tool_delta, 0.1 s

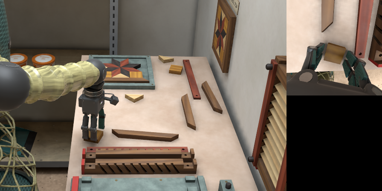R -133 970 1387, 0 100 0, -28 0 -96, 66. Base. Camera 1005, 2 51 86, 100 -4 0

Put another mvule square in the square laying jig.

R499500504 B500500500
